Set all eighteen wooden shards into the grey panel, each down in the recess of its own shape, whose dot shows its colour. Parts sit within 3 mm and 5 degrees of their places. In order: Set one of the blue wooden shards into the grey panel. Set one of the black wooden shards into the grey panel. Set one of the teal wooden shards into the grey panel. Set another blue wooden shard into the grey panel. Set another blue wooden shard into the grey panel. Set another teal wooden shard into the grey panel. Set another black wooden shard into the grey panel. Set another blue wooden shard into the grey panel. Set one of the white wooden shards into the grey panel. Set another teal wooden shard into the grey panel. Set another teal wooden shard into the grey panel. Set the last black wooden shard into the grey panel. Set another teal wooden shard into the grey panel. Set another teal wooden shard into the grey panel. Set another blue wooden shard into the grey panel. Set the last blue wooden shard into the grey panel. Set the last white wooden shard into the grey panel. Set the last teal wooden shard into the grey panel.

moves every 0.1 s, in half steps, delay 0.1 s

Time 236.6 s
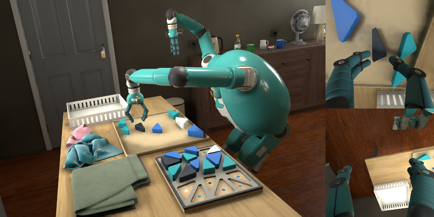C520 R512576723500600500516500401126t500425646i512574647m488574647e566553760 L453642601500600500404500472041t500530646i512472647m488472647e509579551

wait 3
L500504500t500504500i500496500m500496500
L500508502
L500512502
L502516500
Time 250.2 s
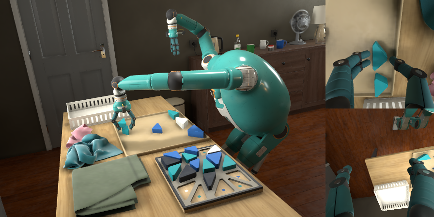C520 R512576723500600500516500401126t500425646i512574647m488574647e566553760 L436648590500600500402500480043t500531645i512471647m488471647e506586563

L500506500
hold
hold
hold
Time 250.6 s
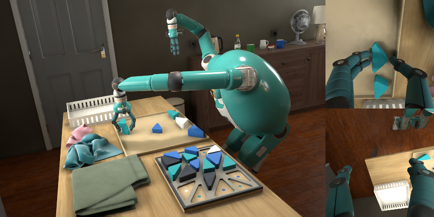C520 R512576723500600500516500401126t500425646i512574647m488574647e566553760 L436650590500600500402500480043t500531645i512470646m488470647e506587563

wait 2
Lt500496500i500505500m500505500
hold
Lt500496500m500505500
Lt500496500i500505500m500505500
Lt500496500i500505500m500505500
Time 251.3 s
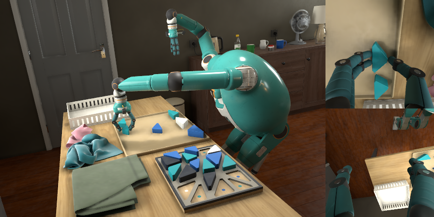C520 R512576723500600500516500401126t500425646i512574647m488574647e566553760 L436650590500600500402500480034t500527645i512475646m488476647e506587563

Lt500496500m500505500
Lt500499500i500501500m500501500
Lt500495499i500503499m500503499
Lt500492498i500505498m500506498
Lt500491497i500506498
L500496500t500491497i500507498m500508498
L500488500
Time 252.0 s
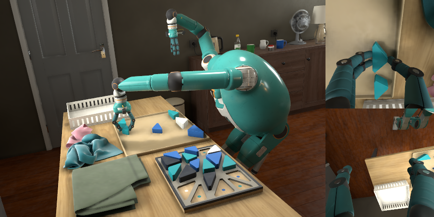C520 R512576723500600500516500401126t500425646i512574647m488574647e566553760 L436649590500600500402500480030t500525645i512477646m488477647e506587563

L500476500
L500464500
L500462500
L500468500500500498500
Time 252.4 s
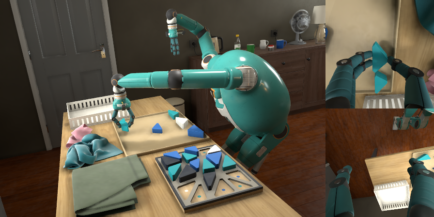C520 R512576723500600500516500401126t500425646i512574647m488574647e566553760 L436643590500600500402500480030t500525645i512477646m488477647e506583563

L500480500
hold
hold
hold
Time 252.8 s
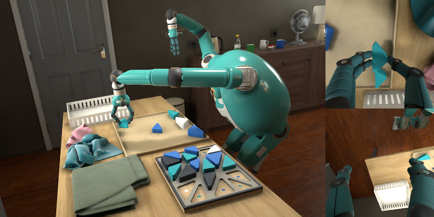C520 R512576723500600500516500401126t500425646i512574647m488574647e566553760 L436640590501600500402501480030t500525645i512477646m488477647e506582564

L505494497500502500500
L514488490500504500500
L531486474500508500500
L553490456500512500500
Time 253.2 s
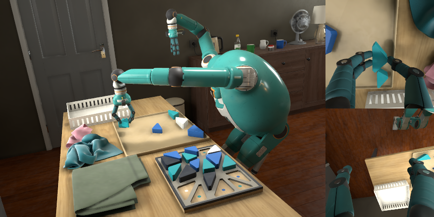C520 R512576723500600500516500401126t500425646i512574647m488574647e566553760 L440638587501600500401501483030t500525645i512477646m488478647e508580557

L572494440500518500500
L584498431502522500500
L592500427502522500500
L595500424500524498500e574482396
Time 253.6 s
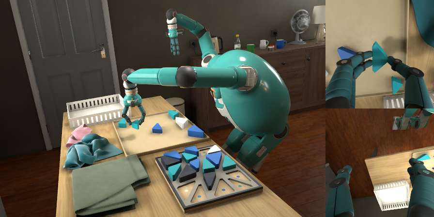C520 R512576723500600500516500401126t500425646i512574647m488574647e566553760 L455637575500600500400500496030t500525645i512477646m488478647e516576537

L595500424500524498500e581482407
L595500424500524498500
L594500422500524498500
L594498422501524498500
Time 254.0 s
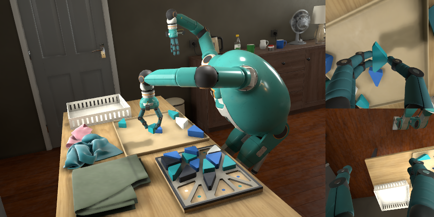C520 R512576723500600500516500401126t500425646i512574647m488574647e566553760 L478637556500600500401500516030t500525645i512477646m488478647e539573512

L595500424501524498500
L595500424500524498500
L594500422500524498500
L593500424500524500500
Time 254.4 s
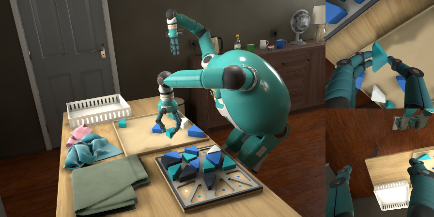C520 R512576723500600500516500401126t500425646i512574647m488574647e566553760 L497637541500600500405500532030t500525645i512477646m488478647e557573502

L593500424500524500500
L595500424500522498500
L586502430500520498500
L574504439500520498500
